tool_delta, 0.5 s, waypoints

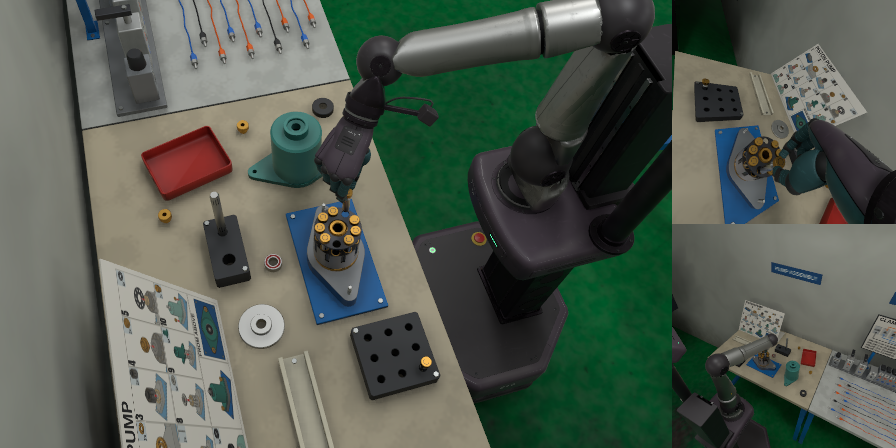R 61 958 603, 0 100 0, -48 0 -88, 5, tips 15 34 124, 15 62 125, 6 45 63, -10 43 56, -22 42 51. Base. Camera 2022, 4 87 49, 100 -4 0

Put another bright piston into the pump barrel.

R501500510499501501495t501510497i502490497m500500500r500500500l501499501 B500500500
